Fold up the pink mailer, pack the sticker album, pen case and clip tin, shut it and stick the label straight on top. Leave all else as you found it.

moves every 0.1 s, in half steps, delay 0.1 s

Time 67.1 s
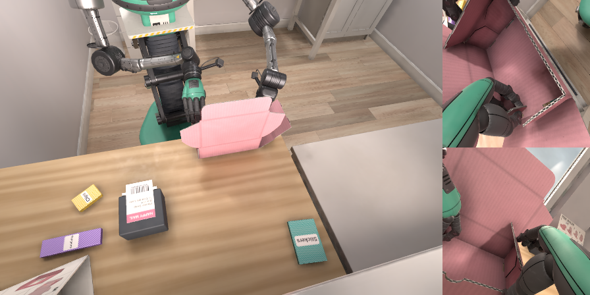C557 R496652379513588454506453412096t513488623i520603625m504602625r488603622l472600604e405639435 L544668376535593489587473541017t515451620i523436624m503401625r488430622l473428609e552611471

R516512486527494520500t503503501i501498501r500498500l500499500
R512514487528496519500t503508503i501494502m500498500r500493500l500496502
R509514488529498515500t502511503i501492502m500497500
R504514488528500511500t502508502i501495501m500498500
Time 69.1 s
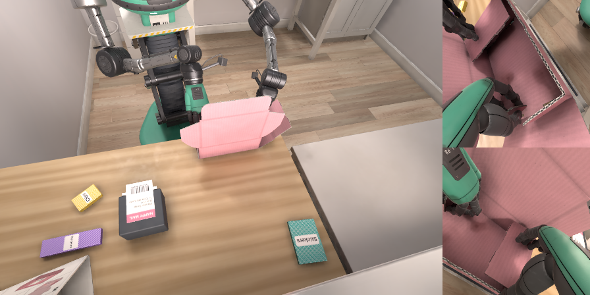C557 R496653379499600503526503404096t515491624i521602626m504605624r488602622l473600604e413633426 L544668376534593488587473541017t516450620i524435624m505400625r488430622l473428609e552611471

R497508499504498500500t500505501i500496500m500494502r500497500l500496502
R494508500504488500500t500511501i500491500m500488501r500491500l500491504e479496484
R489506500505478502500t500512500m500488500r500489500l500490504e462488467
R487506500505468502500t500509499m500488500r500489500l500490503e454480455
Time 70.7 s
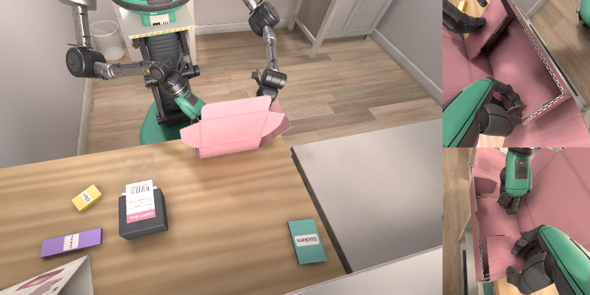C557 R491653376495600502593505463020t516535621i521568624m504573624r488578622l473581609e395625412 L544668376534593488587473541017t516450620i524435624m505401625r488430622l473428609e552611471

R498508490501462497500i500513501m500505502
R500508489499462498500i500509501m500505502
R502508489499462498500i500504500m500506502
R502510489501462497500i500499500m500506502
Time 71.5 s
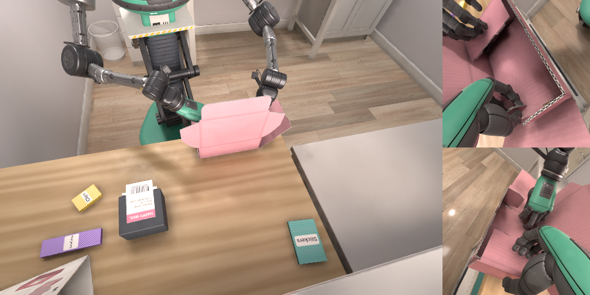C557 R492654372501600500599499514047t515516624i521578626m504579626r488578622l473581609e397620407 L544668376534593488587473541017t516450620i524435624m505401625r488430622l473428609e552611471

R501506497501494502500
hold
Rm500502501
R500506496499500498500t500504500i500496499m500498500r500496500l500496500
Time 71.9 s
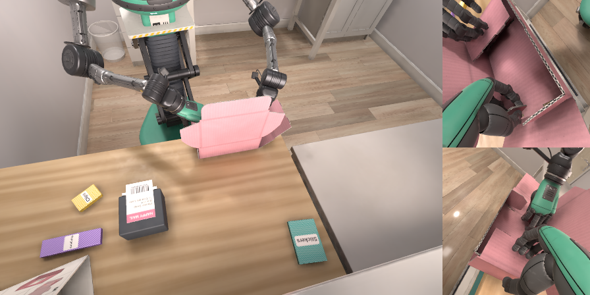C557 R492654372501600500599499516048t515516624i521578626m504580626r488578622l473581609e397620407 L544668376534593488587473541017t516450620i524435624m505400625r488430622l473428609e552611471

R505510479498500490500t500505500i500494500m500495500r500495500l500494500
R508514463496500482500m500495500r500495500
R508516463495500481500t500505500i500495500m500495500r499494500l500495500
R507516472493500481500t500504500i500494500m500494500r499494500l500495500
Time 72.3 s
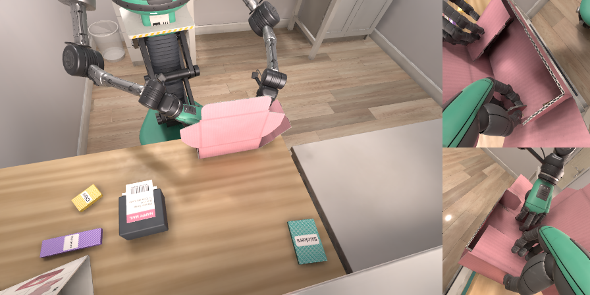C557 R494655367512599498598489517038t515521625i521573626m504575626r488573622l472575609e397621408 L544668376534593488587473541017t516450620i524435624m505400625r488430622l473428609e552611471

R504518482493500488500t500499500i500493500m500494500r500494500l500495500
R501520487m500494500r500494500l500495500
R498524490497500503500i499492500m500494500r500494500l500495500
R497530491496500508500t500502499i499497499m500499499l500495500
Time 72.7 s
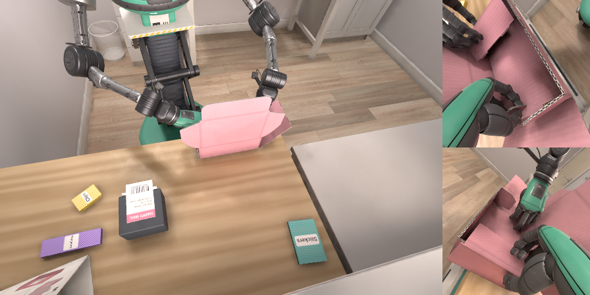C557 R494657365518598494597484518034t515520625i521568626m504569626r487565622l473568609e397622409 L544668376534593488587473541017t516450620i524435624m505400625r488430622l473428609e552611471

R495536491497502514500t501509498i499495498m500499499
R495540491499504520500
R495542491499504522500t500507499i500496499m500499500r500498499l499498500
R495542491499502520500r500497499
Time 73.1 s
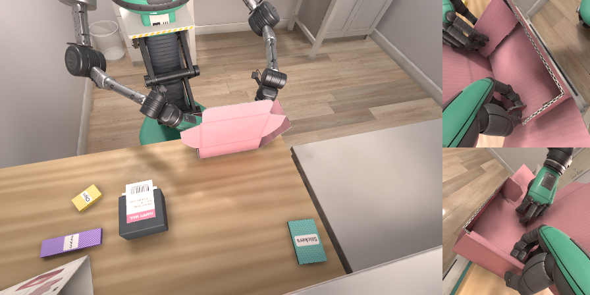C557 R493663364507599491598494517025t516526623i521564624m504568625r487563622l475565609e399621408 L544668376534593488587473541018t516450620i524435624m505400625r488430622l473428609e552611471

R493542492499502513500t500504500i500497500m500498500l497498500
R489538493496502506500t500504500i500497500l497498500
R490528495485502501500t501506499i500496499m500497499r501497499l497498500
R492518496474502499500t501508498i500495499m500497499r501499500l499498500
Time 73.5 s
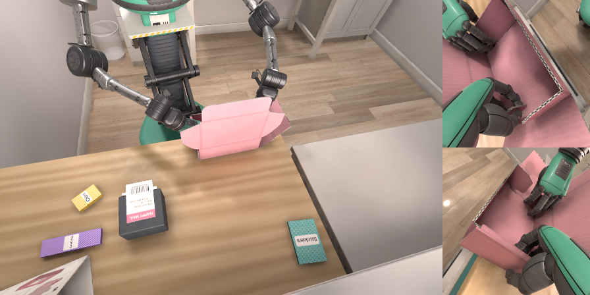C557 R492669363503599485598499517018t515531623i521562625m504566625r487562621l473563609e398622410 L544668376534593488587473541018t516450620i524435624m505399625r488430622l473428609e552611471

R494510500467502497500t501508498i500494499m500496500l500498500
R494508502464502496500t500507498m500497500
R495508504464502494500t500508498i499492498m500497500r500497499l500498500
R495506504464500494500t500509498i499491498m500496499r500496499l500498500
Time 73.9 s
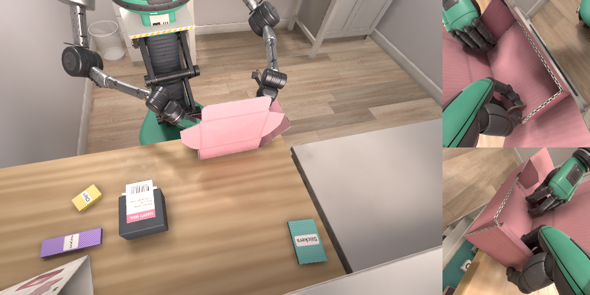C557 R492669363507592461599499517014t516533622i521561625m504563625r488563622l473561609e391626414 L544668376534593488587473541018t516450620i524435624m505400625r488430622l473428609e552611471

R495506504464500496500t501511497i499490497
R497506503469500497500t502512497i500489497m500495499l500498500
R496504501480500499500t502514496i500488496m500495498r500497499l500498500
Rt502515495i500487496m500495498
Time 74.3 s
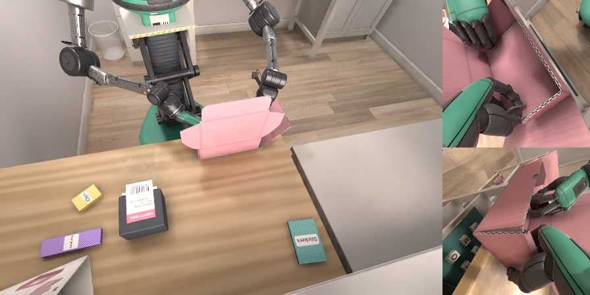C557 R492669363510581443599500517012t515534623i521560625m504561625r488561621l473559609e387629418 L544668376534593488587473541018t516450620i524435624m505400625r488430622l473428609e552611471

R497504497t502517495i499486496m500494498r500497499l500498500
Rt502518494
Rt502519493i499486495m500494498
R499504498504500499500t502520492i499486495m500494498r500497499
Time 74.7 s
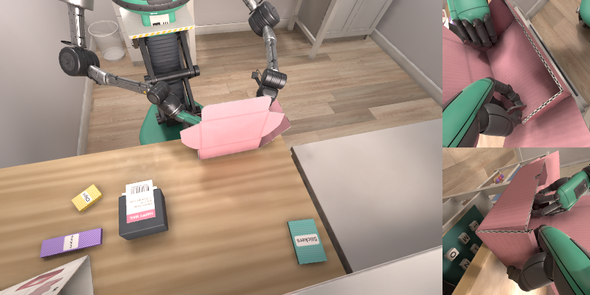C557 R491669363510581442599500517006t515536623i521557625m504558624r487559621l472558609e386629418 L544668376534593488587473541018t516450620i524435624m505400625r488430622l473428609e552611471

R499502496515498494500
R497500492526496490500t503521491i499487495m500495498l501497499
R495500491533494490500t504523491i499486495m500494498
R495502491534494489500t504524490i499485494
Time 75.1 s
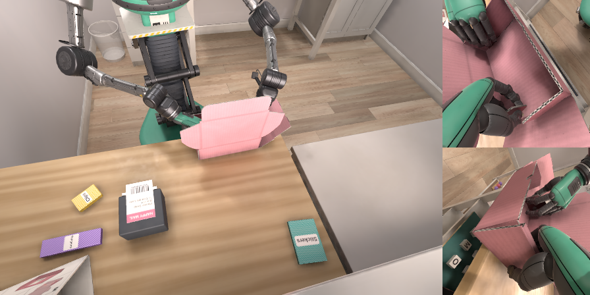C557 R491669363516588456598492520004t515537623i521555625m504557624r487559621l474559609e386626415 L544668376534593488587473541018t516450620i524435624m505400625r488430622l473428609e552611471

R494502489534494489500t504525489m500493498l499497499
R494504489533496490500t504527488i498484493
R494504489527498492500
R497506491519500499500t505529487i498483492m501492497r501497499
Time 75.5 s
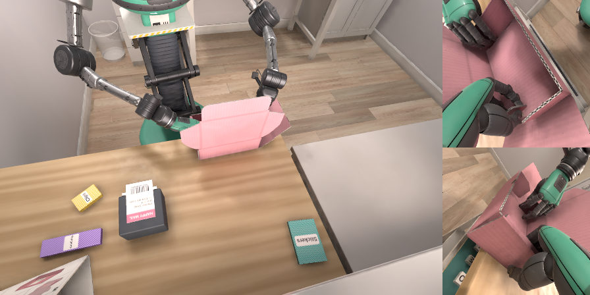C557 R491669363524594476596481522004t514537623i521555625m503557625r487559621l474561609e387624412 L544668376534593488587473541018t516450620i524435624m505399625r488430622l473428609e552611471

R500508494502504510500
R504508499486510520500t506530485i499481491m501491496l498495499
R506510500479512523500
R506510500480510520500t506532484i498480491l497495499
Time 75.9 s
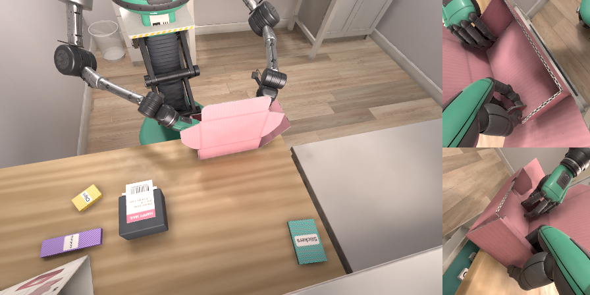C557 R491669363512594468598494519004t514537623i517555625m504557624r488559621l472560609e389623411 L544668376534593488587473541018t516450620i524435624m505399625r488430622l473428609e552611471

R505508496490506512500t507533483i502480491m501491496l499496499
Rt508534482i503479490l501496499
Rt508536481
R500508496500502500500
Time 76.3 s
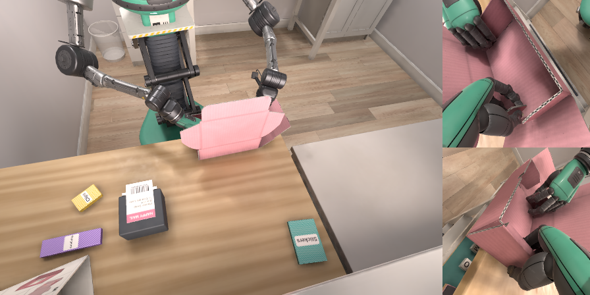C557 R491669363507593463599500517004t515536623i520554625m505556624r488558621l472558609e390623411 L544668376534593488587473541018t516450620i524435624m505400625r488430622l473428609e552611471

Rt507537479i499479489m500491495
hold
R500508496496502501500t507533483i499481491m500492497r500498500
R499508498489502498500t506528487i499484493m500494498r499499500
R500510500480500497500t506524490i499486494m500495498
R499510503471500496500t505521492i499488495l500498500
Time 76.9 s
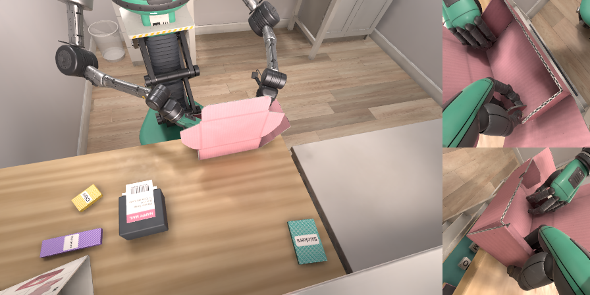C557 R491669363507591458599500517004t515536623i520554625m505556625r488558621l472558609e388624412 L544668376534593488587473541018t516450620i524435624m505399625r488430622l473428609e552611471

R499512503466502495500t505519493i501489496m500496498r500499500
R499512503466502495500t505518493i500490496
R500512504468500495500t505517494l501497499
R499514503473500495500i499491496
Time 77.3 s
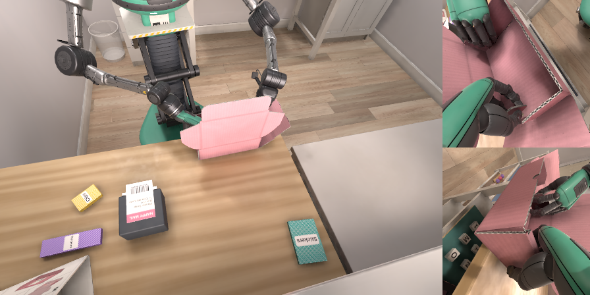C557 R491669363510578439599500516005t515536623i522554625m505557625r487558621l472558609e384628418 L544668376534593488587473541018t516450620i524435624m505399625r488430622l473428609e552611471

R499516503478500498500t504516494
R499520503480500499500r501498499
R499524503482500498500l501499500
Rt501516494i499492497m500497499
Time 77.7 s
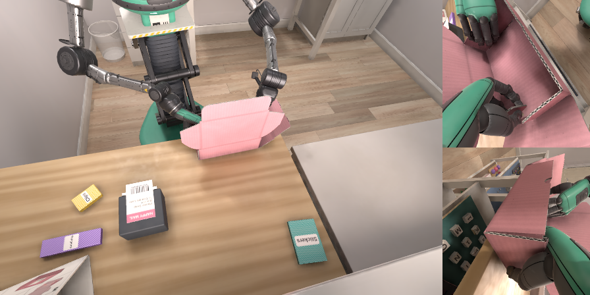C557 R492669363512568428599500516005t516535624i522554625m505556624r488557621l472556609e384631422 L544668376534593488587473541018t516450620i524435624m505399625r488430622l473428609e552611471

hold
hold
Rt502516495
R496524501487498499500
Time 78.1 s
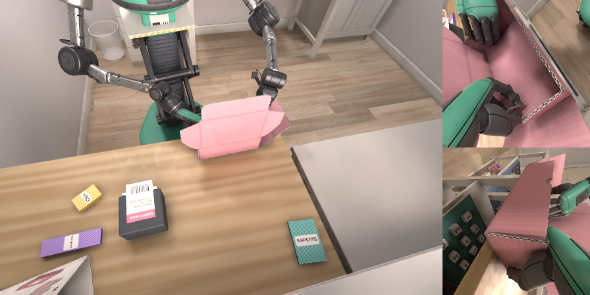C557 R492669364512569428599500516005t515534624i522553625m505556624r488557621l473556609e384631422 L544668376534593488587473541018t516450620i524435624m505400625r488430622l473428609e552611471

R496526501485498499500
R496528501484500497500
hold
hold
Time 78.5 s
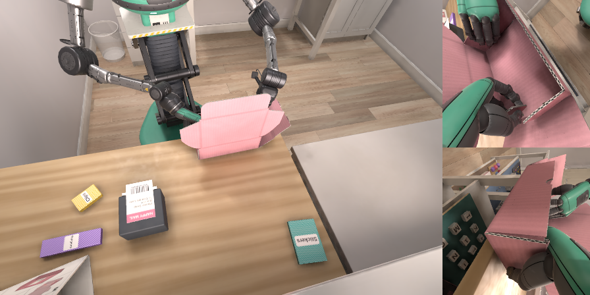C557 R492669364512567427599500516005t515534624i522553624m505555624r488557621l473556609e384631423 L543668376534593488587474541018t516450620i524435624m505400625r488430622l473428609e552611471

Li500504500
hold
R498528501487498499500 Li500504499
R498530501485498499500
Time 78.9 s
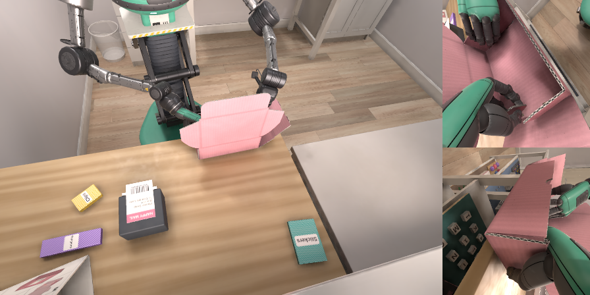C557 R492669364512567427599500516005t515534624i522553624m505555624r488557621l473556609e384631422 L543668376534593488587474541017t516449620i524433625m505400625r488430622l473428609e552611471

R496532501482500498500
hold
hold
R497534499484498497500
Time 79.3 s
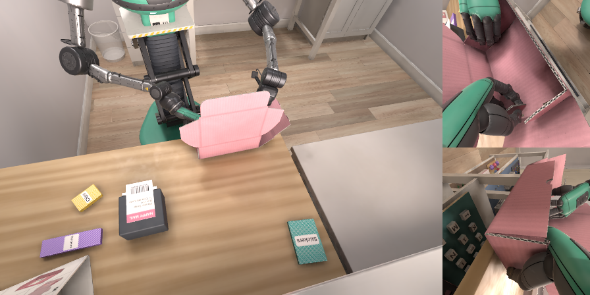C557 R492669364512565425599500516005t515534624i521553624m505555624r488556620l473556609e384632423 L543668376534593488587474541017t516449619i524433624m505401625r488430622l473428609e552611471

R496536501480498499500
hold
Li500504499
hold
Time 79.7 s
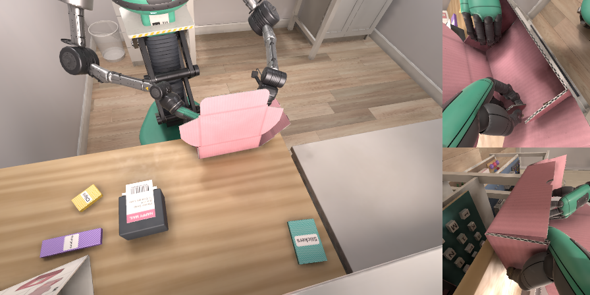C557 R492668364513563424599500517005t514534624i521553624m505555624r488556620l473556609e383632424 L543667376534593487587474541017t516449619i524433624m505401625r488430622l473428609e552611471

R497536499
Lm501498500
R497536499484500497500
R497538499482500496500 Li500503500
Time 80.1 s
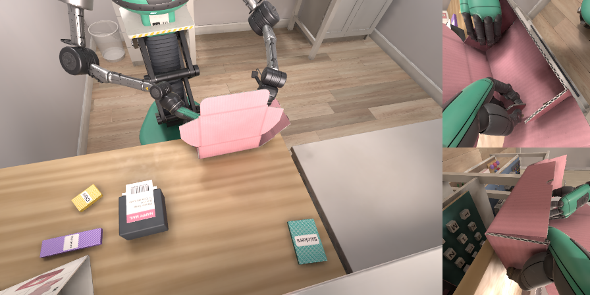C557 R492668364513563424599500516005t514534624i521553624m505555624r488556620l473556609e383632424 L543667376534593487587474541017t516448619i524432624m504401624r488430622l473428609e552611471

R496540500480500497500
hold
hold
R497542499480500497500
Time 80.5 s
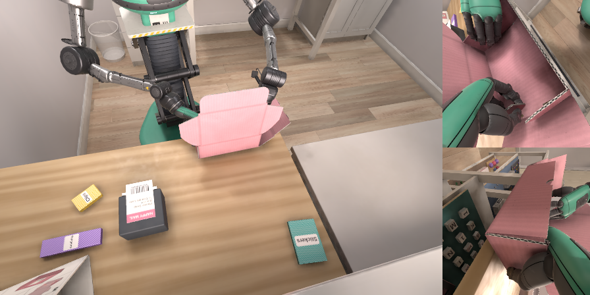C557 R492668364513562423599500516005t514534624i521553624m505555624r488556620l473556609e383632425 L543667377534593487587474541017t516448619i524431625m504401624r488430622l474428609e552611471

R497544499478500498500
Li500503500
hold
R497546499485500495500 Lm501499501
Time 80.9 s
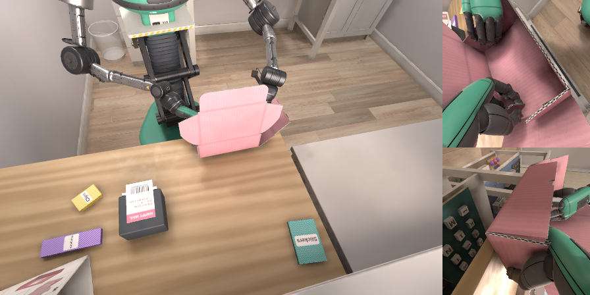C557 R492668364513559420599501517005t515534624i521553624m505555624r488556620l473556609e383633425 L543667377534593486588475541017t516447619i524430625m503401624r488430622l475428609e552611472

hold
hold
R497548499483500495500
R497548499481500494500
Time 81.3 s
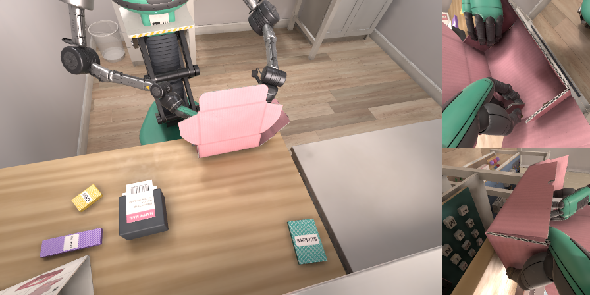C557 R492668364513558419599501517005t515534624i521553624m505555624r488556620l473556609e383633426 L543667377533593486588475541016t516447619i524430625m503401623r488430622l475428609e553611472

R497550499
hold
Lt503488493
hold
hold
